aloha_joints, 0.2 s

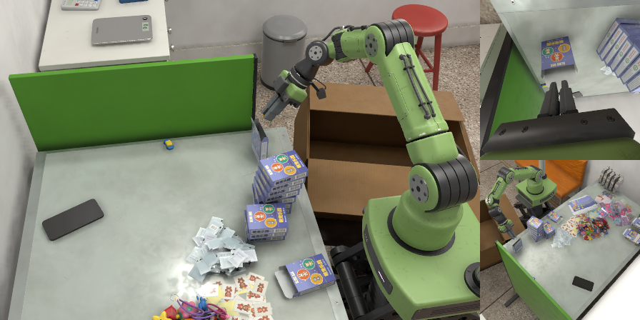R joints 80 54 1 81 -45 33 -58, 288 -439 911, 60 8 -80, -14 99 0, 9. Torso joints 196. Camera 545 588 1836, -12 -68 -73, -99 16 1
[1.399, 0.946, 0.011, 1.409, -0.792, 0.582, -1.010, 0.09, 0.196]

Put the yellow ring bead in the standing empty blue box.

[1.396, 0.958, 0.009, 1.410, -0.790, 0.572, -1.018, 0.07, 0.196]
